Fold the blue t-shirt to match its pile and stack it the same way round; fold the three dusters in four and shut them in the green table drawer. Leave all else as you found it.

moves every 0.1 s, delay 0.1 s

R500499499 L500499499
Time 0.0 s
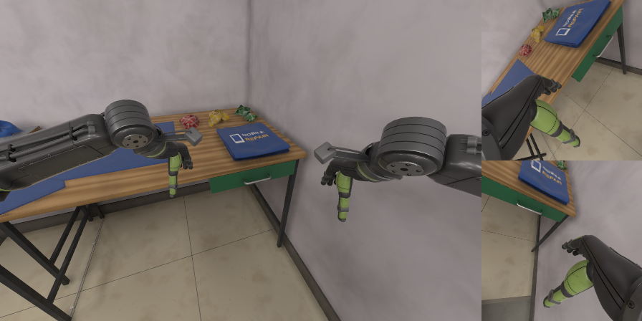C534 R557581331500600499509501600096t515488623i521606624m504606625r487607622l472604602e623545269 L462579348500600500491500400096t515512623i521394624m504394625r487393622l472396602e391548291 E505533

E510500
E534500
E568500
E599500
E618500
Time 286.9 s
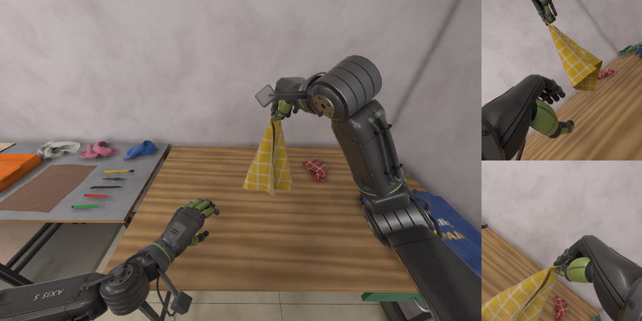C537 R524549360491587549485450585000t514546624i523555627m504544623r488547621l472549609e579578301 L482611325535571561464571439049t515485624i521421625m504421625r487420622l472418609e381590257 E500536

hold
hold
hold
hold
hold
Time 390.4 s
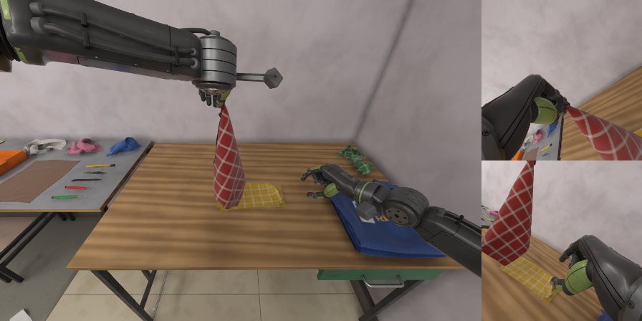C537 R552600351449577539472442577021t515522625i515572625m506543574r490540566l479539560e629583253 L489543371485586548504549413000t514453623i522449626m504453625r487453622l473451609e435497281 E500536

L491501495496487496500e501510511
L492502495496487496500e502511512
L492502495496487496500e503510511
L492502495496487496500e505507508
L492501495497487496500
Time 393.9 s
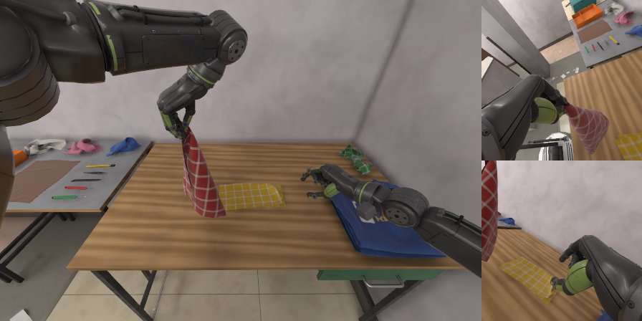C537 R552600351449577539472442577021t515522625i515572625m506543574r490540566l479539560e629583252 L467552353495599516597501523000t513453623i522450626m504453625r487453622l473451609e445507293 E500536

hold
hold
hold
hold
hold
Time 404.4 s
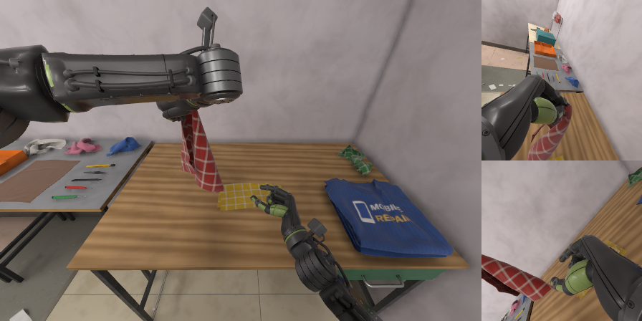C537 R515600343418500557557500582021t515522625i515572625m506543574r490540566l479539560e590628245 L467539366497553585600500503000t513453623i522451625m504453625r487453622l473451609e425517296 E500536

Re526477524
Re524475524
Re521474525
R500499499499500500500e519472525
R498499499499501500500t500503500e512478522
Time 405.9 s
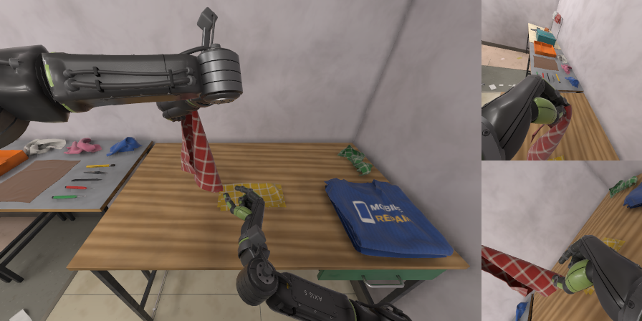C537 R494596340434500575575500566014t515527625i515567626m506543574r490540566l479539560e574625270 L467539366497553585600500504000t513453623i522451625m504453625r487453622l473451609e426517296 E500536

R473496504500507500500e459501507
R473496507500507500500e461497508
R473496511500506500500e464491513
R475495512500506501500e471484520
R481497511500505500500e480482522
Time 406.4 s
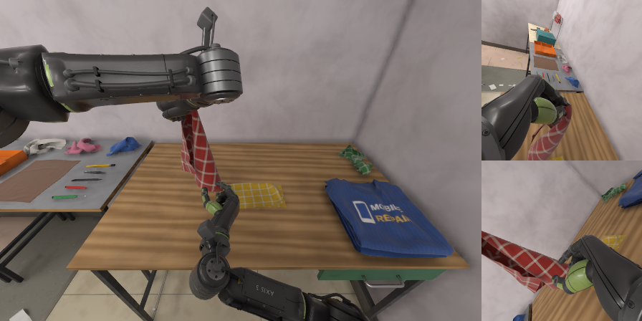C537 R479594343445500584584500555014t515527624i515567626m506543574r490540566l479539560e552624275 L467539366497553585600500504000t513453623i522451625m504453625r487453622l473451609e426517296 E500536

R488497508500503500500e488485518
R495499503e495492509
hold
R502499498500500500500
hold
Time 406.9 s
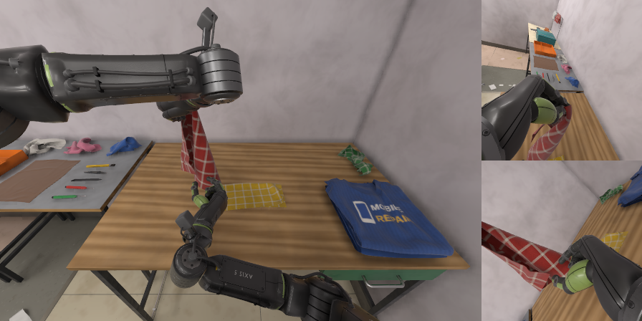C537 R473593347450500586586500550014t515527624i515567626m506543574r490540566l479539560e546618281 L467539365497553585600500503000t513453623i522451625m504453625r487453622l473451609e426517296 E500536

hold
hold
hold
hold
R501498499
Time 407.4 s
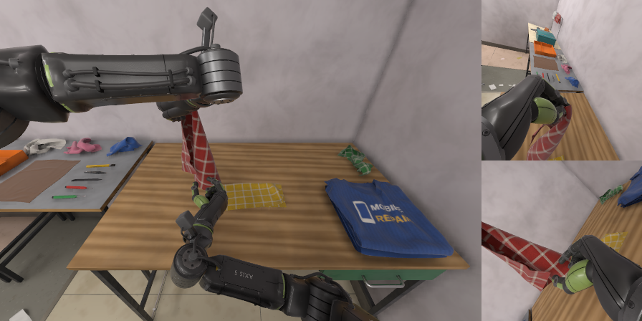C537 R473593347450500586586500550014t515527624i515567626m506543574r490540566l479539560e546618281 L467539365497553585600500504000t513453623i522451625m504453625r487453622l473451609e426517296 E500536

hold
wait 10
R498499501
R496499503e497494507
R493498505e496490511
R491498507e493489511
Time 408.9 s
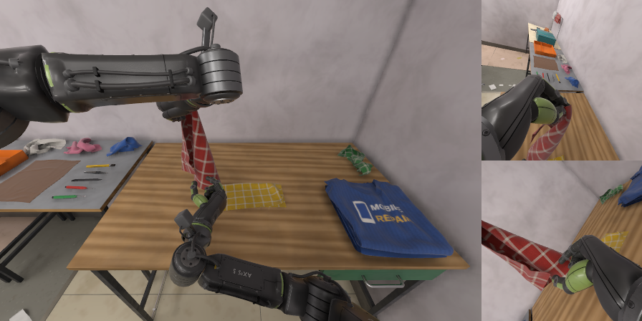C537 R472593348450500586586500550014t515527624i515567626m506543574r490540566l479539560e545617283 L467539365497553585600500504000t513453623i522451625m504453625r487453622l473451609e426517296 E500536

R490497507e491489509
R490498507e492489509
R490497507e491489509
R490498507e491489508
R490497507e491489507
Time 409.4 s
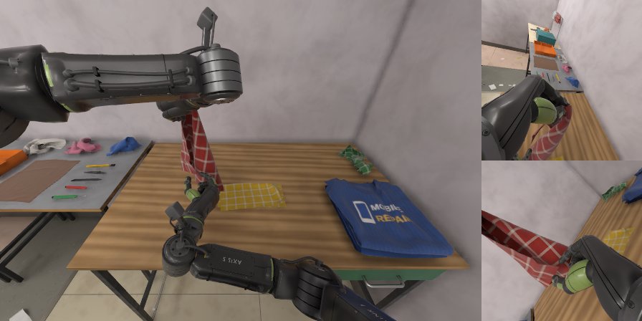C537 R467592352450500586586500550014t515527624i515567626m506543574r490540566l479539560e541611288 L467539365497553585600500504000t513453623i522451625m504453625r487453622l473451609e426517296 E500536

R491497506e491489507
R493498505e493490506
R495498504e495491506
hold
hold
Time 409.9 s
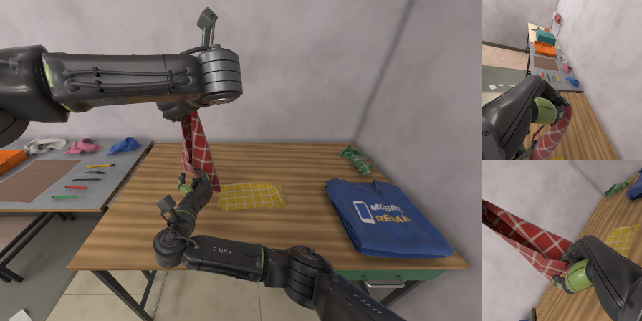C537 R462592356450500586586500550014t515527624i515567626m506543574r490540566l479539560e537606291 L467539365497553585600500504000t513453623i522451625m504453625r487453622l473451609e426517296 E500536

hold
hold
hold
hold
R502499499
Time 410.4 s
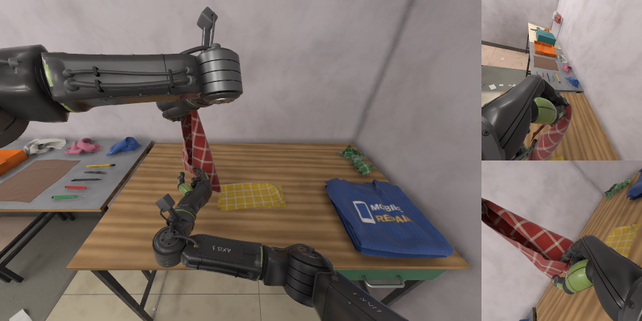C537 R462592356450500586586500550014t515527624i515567626m506543574r490540566l479539560e537605291 L467539365497553585600500504000t513453623i522451625m504453625r487453622l473451609e426517296 E500536

hold
hold
hold
hold
hold
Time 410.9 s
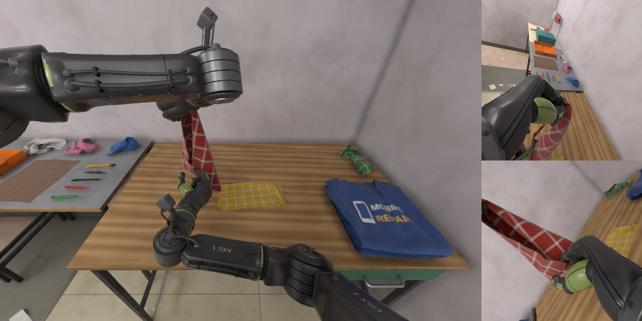C537 R462592356450500586586500550014t515527624i515567626m506543574r490540566l479539560e537606291 L467539365497553585600500504000t513453623i522451625m504453625r487453622l473451609e426517296 E500536

hold
hold
hold
hold
hold
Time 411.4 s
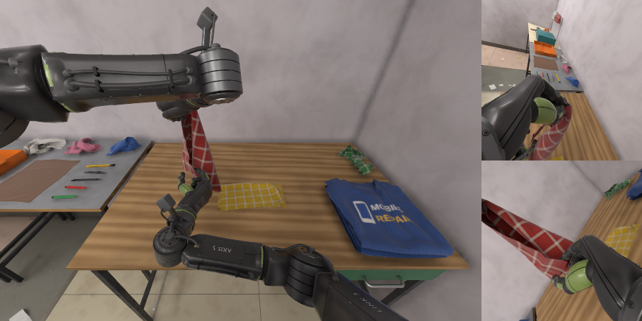C537 R462592356450500586586500550014t515527624i515567626m506543574r490540566l479539560e537606291 L467539365497553585600500504000t513453623i522451625m504453625r487453622l473451609e426517296 E500536

Rt500505500i500494500
hold
Rt500505500i500494500
Rt500505500i501494500
Rt500504500i501494500
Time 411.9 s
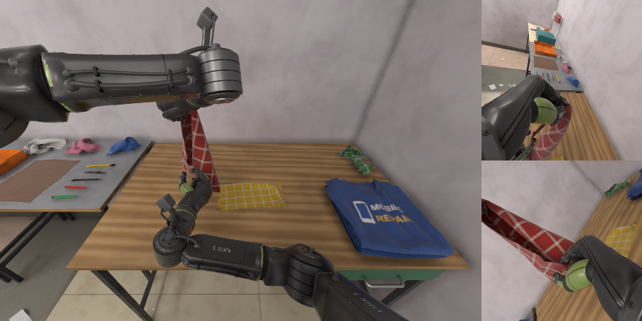C537 R462592356450500586586500550006t515532624i515561626m506543574r490540566l479539560e537606291 L467539365497553585600500504000t513453623i522451625m504453625r487453622l473451609e426517296 E500536

Rt500505500i501493500
Rt500505500i500494500
Rt500505500i501493499
Rt500505500i501496499
R502499499t500506500i501494498e502497503
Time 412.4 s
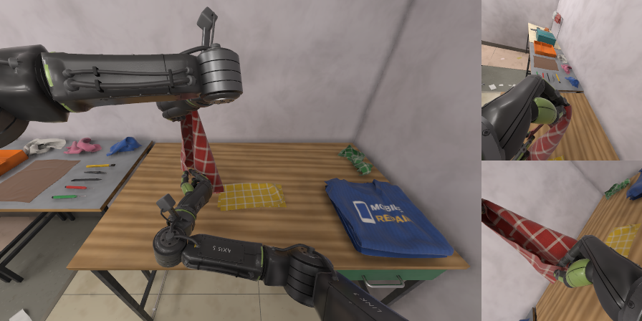C537 R462592356450500586586500550000t515538625i516553626m506543574r490540566l479539560e537606291 L467539365497553585600500504000t513453623i522451625m504453625r487453622l473451609e426517296 E500536

R503499499t500508499e503495505
R504498500t502519493i503483493m500500499r500500498l500500499e504494506
R504499500t504536483i506469483m500500497r500500497l501500497e504494505
R504499500t507547473i510459472r500500497e503497503
R504499500m500500497r500500497l501501497e503499502
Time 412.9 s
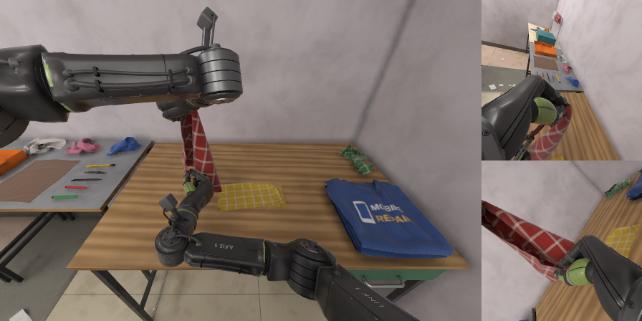C537 R463592356450500586586500550000t514538626i517550625m506543572r490540564l479539558e539604293 L467539365497553585600500503000t513453623i522451625m504453625r487453622l473451609e426517296 E500536

R504499500i509460472m500500497r500500497l501500497
Rt514535479i507470477m500500497r500500497l500500498
Rt510522486i502492493m500500498r500500497l500500498
R501499499m500500498r500500497l500500498
Rt510521487m500500498l500501498
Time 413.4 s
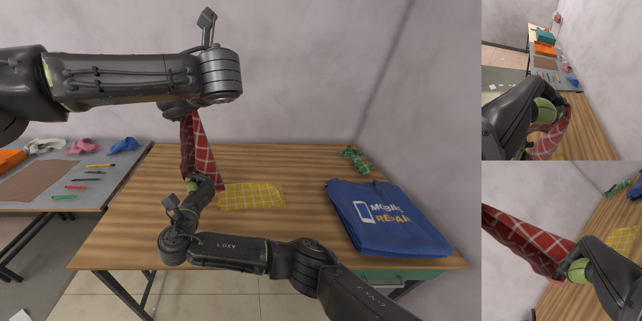C537 R464592356450500586586500550000t509560616i522524611m506548569r490540560l479540554e540603294 L467539365497553585600500504000t513453623i522451625m504453626r487453622l473451609e426517296 E500536

Rm500500498r500501498l500501498
Rm500499499l500501498
Rt508519489
Rt508518489m500498499r499501499l500501499
hold
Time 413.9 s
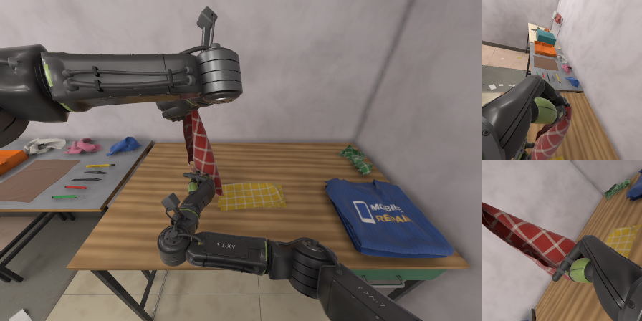C537 R464592356450500586586500550000t510562616i522524611m506551569r490541557l478541551e540603294 L467539365497553585600500504000t513453623i522451625m504453625r487453622l473451609e426517296 E500536

Rr500501499
Rr500502499
hold
hold
hold
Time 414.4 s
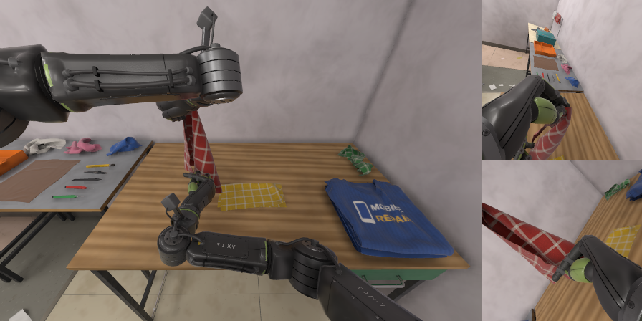C537 R464592356450500586586500550000t511562616i522524611m506551569r490543556l478542551e540603294 L467539365497553585600500504000t513453623i522451625m504453625r487453622l473451609e426517296 E500536

hold
hold
hold
hold
hold
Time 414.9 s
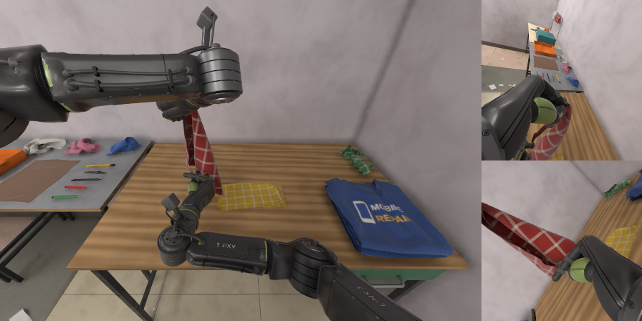C537 R464592356450500586586500550000t511562615i522524611m506551569r490543556l478542551e540603294 L467539365497553585600500504000t513453623i522451625m504453625r487453622l473451609e426517296 E500536

hold
hold
hold
hold
hold
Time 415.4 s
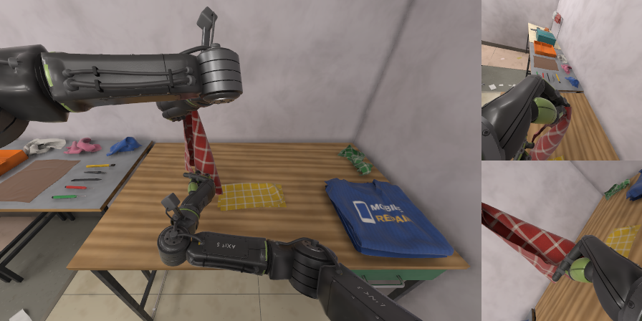C537 R464592356450500586586500550000t511563615i522524611m506551569r490543556l478542551e540603294 L467539365497553585600500504000t513453623i522451625m504453626r487453622l473451609e426517296 E500536

hold
hold
hold
hold
hold
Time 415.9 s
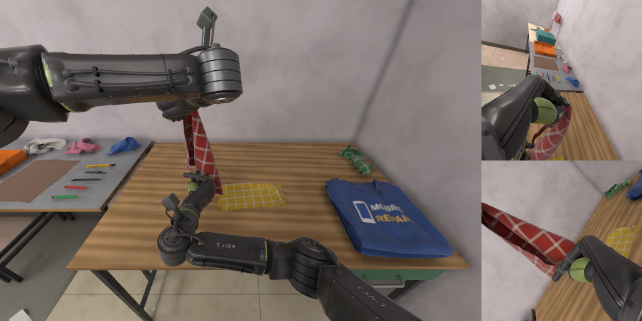C537 R464592356450500586586500550000t511563615i522524611m506551569r490543556l478542551e540603294 L467539365497553585600500504000t513453623i522451625m504453625r487453622l473451609e426517296 E500536

hold
hold
hold
hold
hold
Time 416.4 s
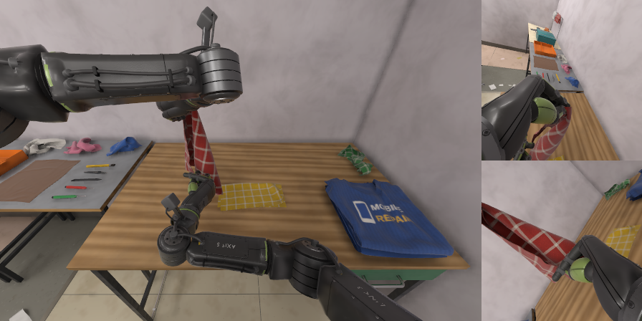C537 R464592356450500586586500550000t511563615i522524611m506551569r490543556l478542551e540603294 L467539365497553585600500504000t513453623i522451625m504453626r487453622l473451609e426517296 E500536

hold
hold
hold
hold
hold
hold
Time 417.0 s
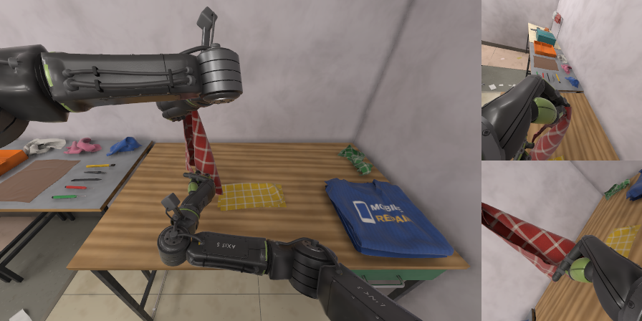C537 R464592356450500586586500550000t511563615i522524611m506551569r490543556l478542551e540603294 L467539365497553585600500504000t513453623i522451625m504453625r487453622l473451609e426517296 E500536

hold
hold
hold
hold
hold
hold
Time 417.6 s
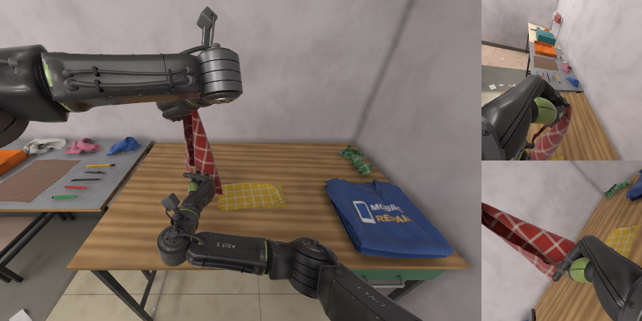C537 R464592356450500586586500550000t511563615i522524611m506551569r490543556l478542551e540603294 L467539365497553585600500504000t513453623i522451625m504453625r487453622l473451609e426517296 E500536

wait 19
R504499496
R508499492
R513499487
R516499484
R516499482
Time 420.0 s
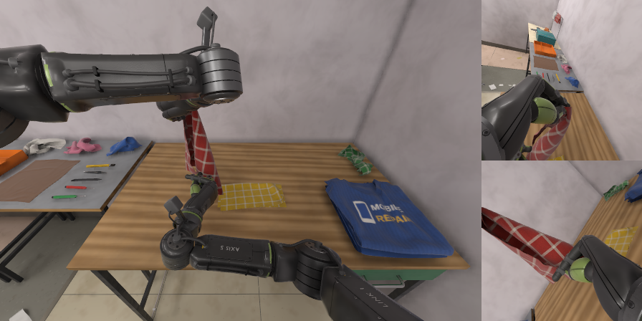C537 R467592354450500586586500550000t511563615i522524611m506551569r490543556l478542551e543605293 L467539365497553585600500504000t513453623i522451625m504453625r487453622l473451609e426517296 E500536

R516499482i502492494
R516499483
R515499484t504481509i495526513m500497500r500500501l501500501
R513499487t503480509i496525512m500495502r500498505l501498504e510509493
R510499490t504482507m500494503r500498507l501498506e506510492
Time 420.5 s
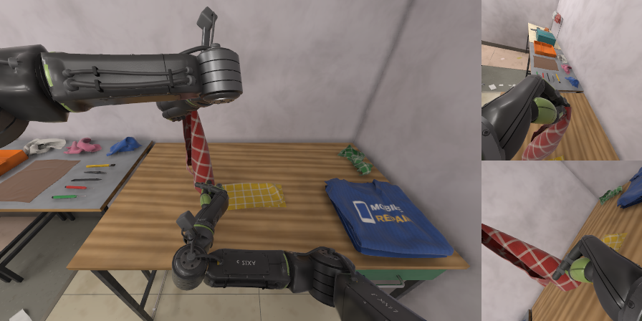C537 R475592345450500586586500550000t510560617i521528615m506551570r490543556l478542551e550609292 L467539365497553585600500503000t513453623i522451625m504453626r487453622l473451609e426517296 E500536

R506499494t506502498i501503502m501498499r500500502l500499502
Rt505496501i500507503m501500497r500501497l500501498
Ri500508503m500500497r500500497
Rt504494502m500498498r499500500l501500500
Rt504496502i500507503r500500501l500500501
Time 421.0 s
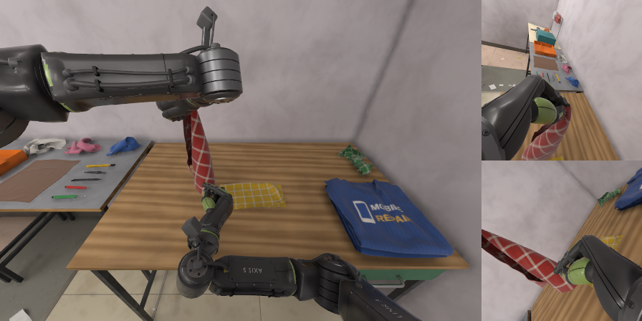C537 R478592342450500586586500550000t509551620i520541622m506546569r490542559l478541553e552611290 L467539365497553585600500504000t513453623i522451625m504453626r487453622l473451609e426517296 E500536

Rr500500501
Ri501506503m500499500l500500501
Rt503496501
hold
Rt501493502i501509503m500500501r500500501
Rt502488504i500517505m500499505r500499502
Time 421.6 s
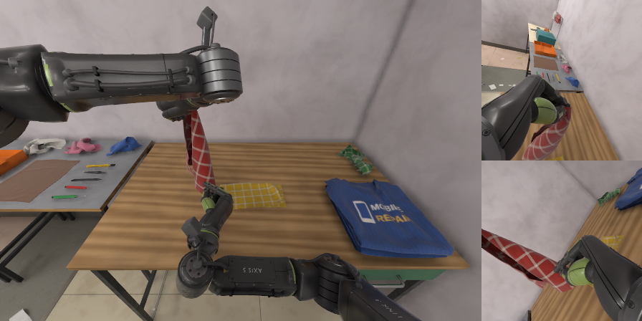C537 R477592342450500586586500550000t509549620i520543623m506544568r490541560l478540555e552611290 L467539365497553585600500504000t513453623i522451625m504453625r487453622l473451609e426517296 E500536

Rt498475505i500532506m499502523r500496512l502497505
Rt496458503i503546502m498520545r498507542l503497526
Rt503453499i503540498m498555549r497544558l498518548
Rt506464497m499553531r495566544l492555544
Ri500515497m500536509r498557517l491560522
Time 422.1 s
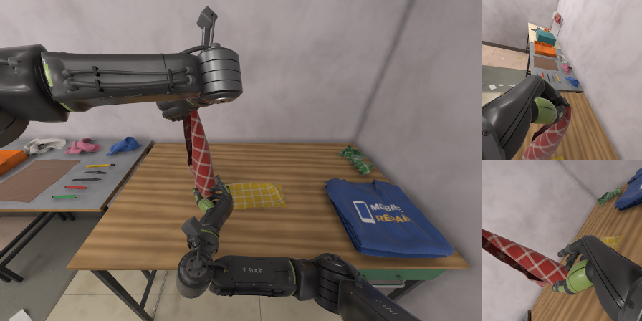C537 R477592342450500586586500550056t507507626i522590628m504564617r488549605l480538584e552611290 L467539365497553585600500504000t513453623i522451625m504453625r487453622l473451609e426517296 E500536

Rt503493498i499509497m500516499r501523501l495541499
Rm500509499r502509498l500517494
Rm500506500l500510495
hold
Rt501500500
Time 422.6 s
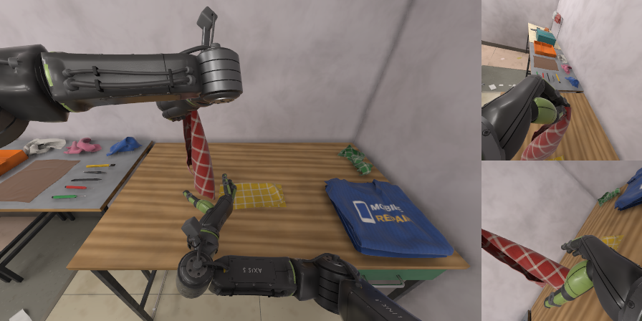C537 R477592342450500586586500550096t514488622i522603625m504606625r488605622l472602604e552611290 L467539365497553585600500504000t513453623i522451625m504453625r487453622l473451609e426517296 E500536

Ri499502499
Rt501518502i499489500m500488500r500487500l501491505
Rt501519502
Rt500516501i500490500m500489500r500488500l501492504
Rt500512500i500490500m500488500r500488500l500489503
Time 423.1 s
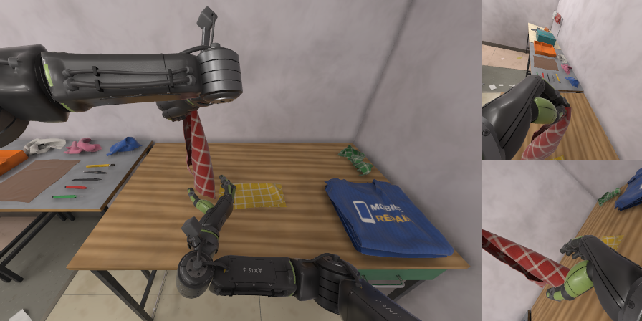C537 R477592342450500586586500550076t515504624i521593625m504596625r488594621l472596606e552611290 L467539365497553585600500504000t513453623i522451625m504453625r487453622l473451609e426517296 E500536

Rt500513500i500488500m500488500r500488500l500489502
Rt500514500i500490500m500488500r500488500l500489501
Rt500511500i500489500m500488500r500488500l500487500
Rt500509500i500488500m500488500r500488500l500487500
Rt500501500i500489500m500488500r500490500l500493500
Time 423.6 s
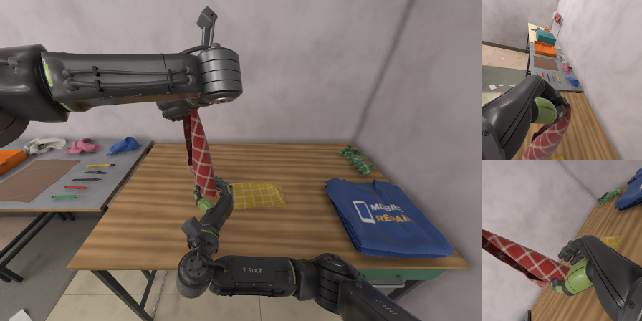C537 R477592342450500586586500550040t515522625i521576626m504577626r488576622l472577609e552611290 L467539365497553585600500504000t513453623i522451625m504453626r487453622l473451609e426517296 E500536

Rt500502500m500494500r500495500l500495500
Rt500502499i500498499m500499499r500497500
Rt501512498i500494499m500498499
Rt500503500i500498500
Rt501507498i500495499m500496499
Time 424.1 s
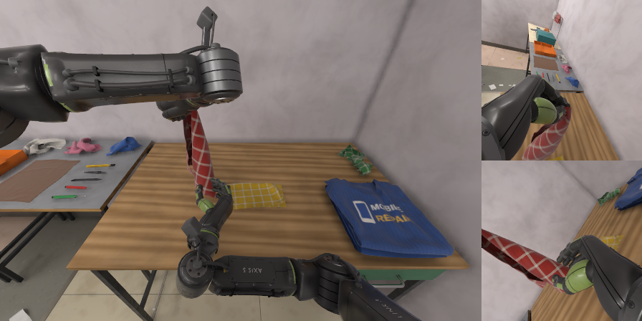C537 R477592342450500586586500550022t515530623i521565625m504568625r488568622l472570609e552611290 L467539365497553585600500504000t513453623i522451625m504453625r487453622l473451609e426517296 E500536

Rt499496501i500503501m500500501
Re499504495
Ri500503501
Re498507493
R500499499t500499500
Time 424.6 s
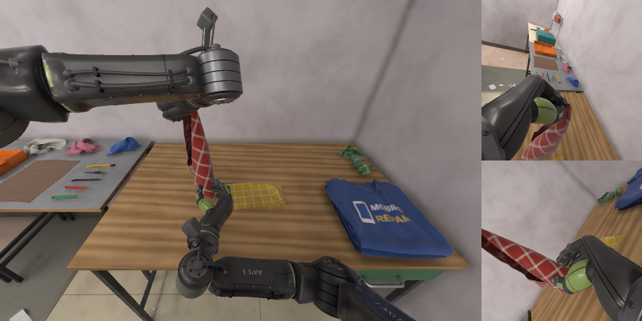C537 R477592343450500586586500550025t515527624i521567626m504568626r488567622l472570609e552612288 L467539365497553585600500503000t513453623i522451625m504453625r487453622l473451609e426517296 E500536

Re497507493
hold
Re498507492
R501498500
R500499500
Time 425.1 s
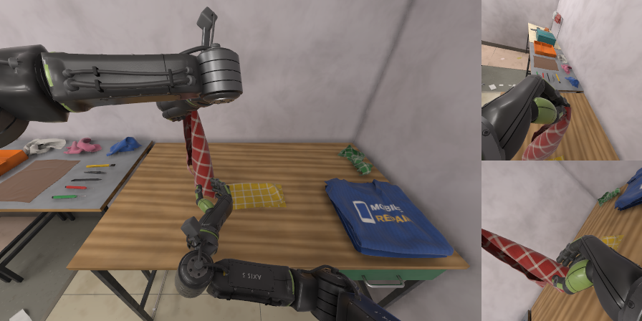C537 R477592343450500586586500550026t515527624i521567626m504568626r488567622l472570609e551616285 L467539365497553585600500504000t513453623i522451625m504453625r487453622l473451609e426517296 E500536

R500499500
R499499500
R499499501
R499499501e499496504
R499498501e500494507
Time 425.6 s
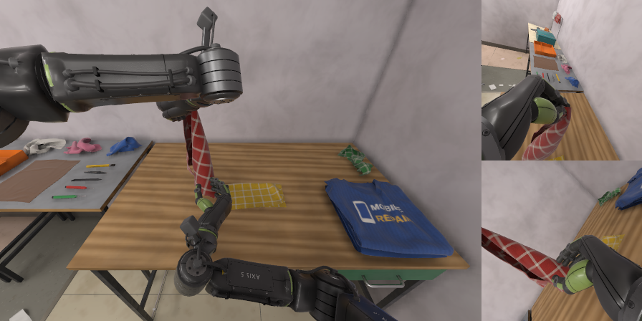C537 R476592343450500586586500550026t515527624i521567626m504568626r488567622l472570609e550616284 L467539365497553585600500504000t513453623i522451625m504453625r487453622l473451609e426517296 E500536

R499499501e500493507
R498499501e500493507
R498499501e499493507
R498498502e498494506
R498499502e498496504
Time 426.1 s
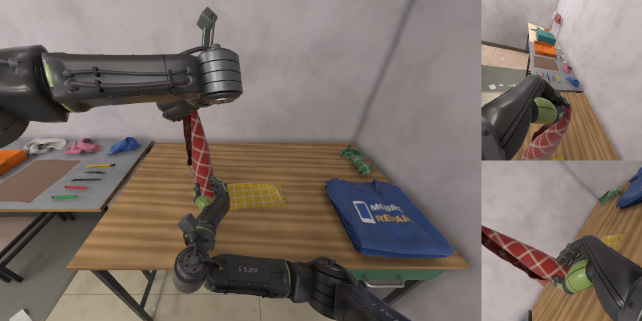C537 R475592345450500586586500550026t515526624i521567626m504568626r488567622l472570609e550613288 L467539365497553585600500504000t513453623i522451625m504453625r487453622l473451609e426517296 E500536

R497499502
R497499503
R498498503
hold
R500499499
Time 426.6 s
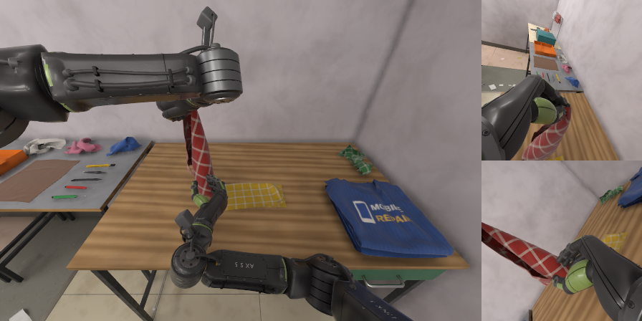C537 R473592346450500586586500550026t515526624i521567626m504568626r488567622l472570609e548611289 L467539365497553585600500504000t513453623i522451625m504453625r487453622l473451609e426517296 E500536

hold
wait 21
R499499499
R496499499500501500500
R493499499500502500500
R491498498500502500500
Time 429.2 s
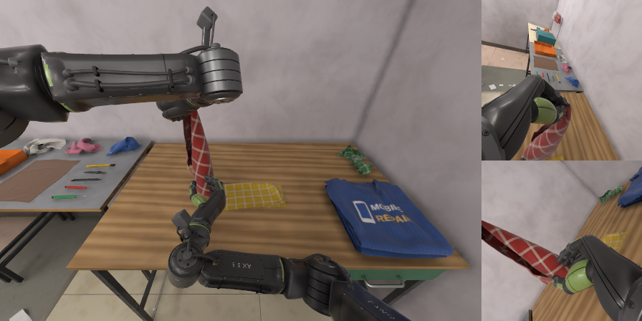C537 R472592346450500587587500550026t515526624i521567626m504568626r488567622l472570609e547611289 L467539365497553585600500504000t513453623i522451625m504453625r487453622l473451609e426517296 E500536

R491499499500502500500
R491499499
R491499501500502501500
R491499503
R493499505500501500500e492492504
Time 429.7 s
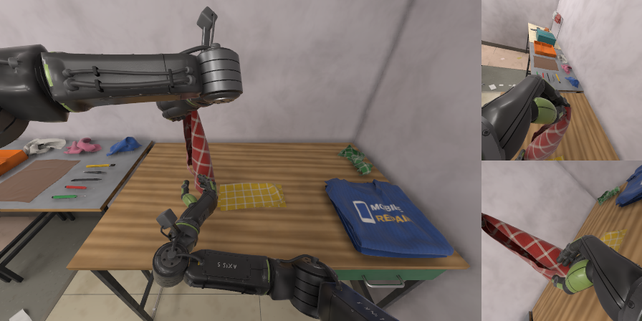C537 R467592347454500589589500546026t515526624i521567626m504568626r488567622l472570609e540610288 L467539365497553585600500504000t513453623i522451625m504453625r487453622l473451609e426517296 E500536

R496498507e496489508
R498498508e498490508
R499499508e499492507
R500499508e499494505
R501498509e499495503
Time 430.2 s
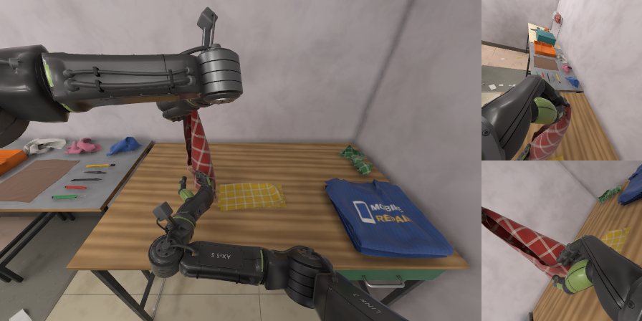C537 R464592351454500589589500546026t515526624i521567626m504568626r488567622l472570609e537606291 L467539365497553585600500504000t513453623i522451625m504453625r487453622l473451609e426517296 E500536

R501498507e499497502
R501499505
R501499502
hold
hold
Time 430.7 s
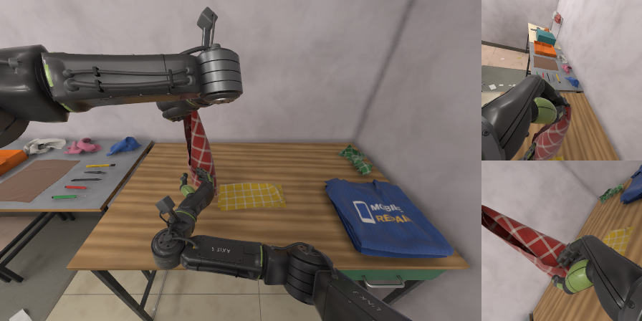C537 R464592355454500589589500546026t515526624i521567626m504568626r488567622l472570609e537605292 L467539365497553585600500504000t513453623i522451625m504453625r487453622l473451609e426517296 E500536

hold
hold
hold
hold
hold
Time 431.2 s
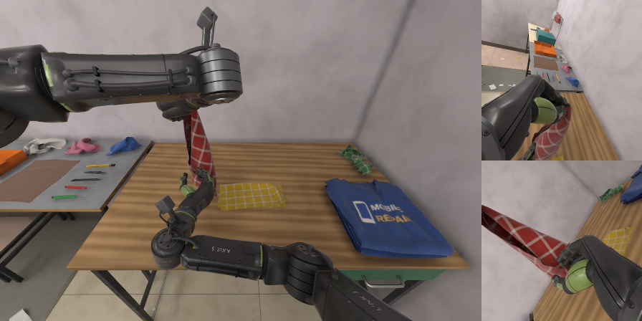C537 R464592355454500589589500546026t515526624i521567626m504568626r488567622l472570609e537605292 L467539365497553585600500504000t513453623i522451625m504453625r487453622l473451609e426517296 E500536

hold
hold
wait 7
R501500501
R501501503
R500501504500499500500
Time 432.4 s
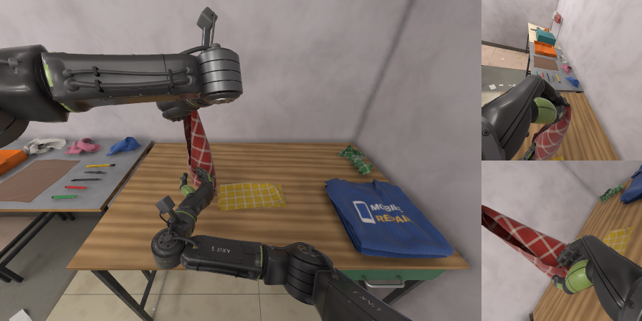C537 R464592355454500589589500546026t515526624i521567626m504568626r488567622l472570609e537605292 L467539365497553585600500504000t513453623i522451625m504453625r487453622l473451609e426517296 E500536

R500501504
R499502504500499500500
R498501503
R496501503500499500500
R495501502500498500500
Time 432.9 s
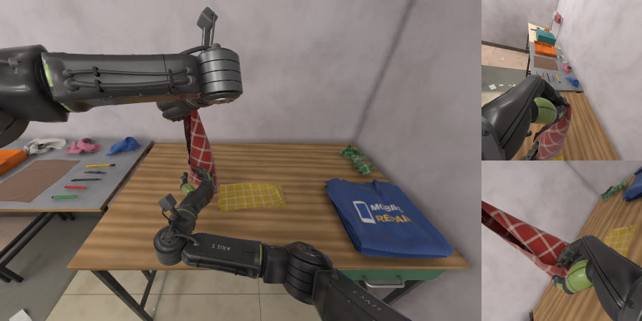C537 R463594358453500588588500547026t515526624i521567626m504568626r488567622l472570609e537605292 L467539365497553585600500504000t513453623i522451625m504453625r487453622l473451609e426517296 E500536

R495500501
R496499500
hold
hold
R501499499
